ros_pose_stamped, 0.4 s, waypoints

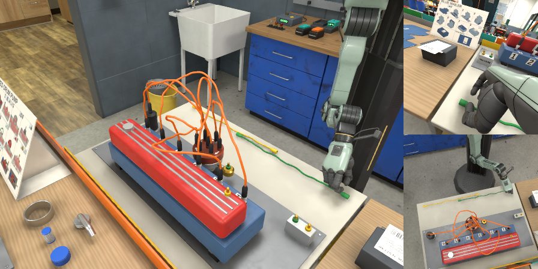R 314 415 834, -17 30 -94, 88 47 -1, 10, tips 22 36 128, 24 78 130, 8 53 89, -13 48 80. Base. Camera 982 1008 1618, -20 -78 -59, -97 25 -1
pose: {position: {x: 0.3141, y: 0.4149, z: 0.8336}, orientation: {x: -0.505, y: -0.845, z: -0.087, w: 0.151}}
gripper: {position: 0.0104}
thumb: {thumb_x: 0.0220, thumb_y: 0.0357, thumb_z: 0.1282}
index: {index_x: 0.0236, index_y: 0.0775, index_z: 0.1305}
middle: {middle_x: 0.0083, middle_y: 0.0529, middle_z: 0.0889}
ring: {ring_x: -0.0134, ring_y: 0.0481, ring_z: 0.0797}
base: {forward: 0.0000, left: 0.0000, turn_left: 0.000}

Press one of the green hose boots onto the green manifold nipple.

pose: {position: {x: 0.3108, y: 0.4226, z: 0.8005}, orientation: {x: -0.509, y: -0.843, z: -0.087, w: 0.148}}
gripper: {position: 0.0106}
thumb: {thumb_x: 0.0220, thumb_y: 0.0350, thumb_z: 0.1282}
index: {index_x: 0.0230, index_y: 0.0773, index_z: 0.1303}
middle: {middle_x: 0.0083, middle_y: 0.0531, middle_z: 0.0883}
ring: {ring_x: -0.0135, ring_y: 0.0480, ring_z: 0.0797}
base: {forward: 0.0003, left: 0.0000, turn_left: 0.000}
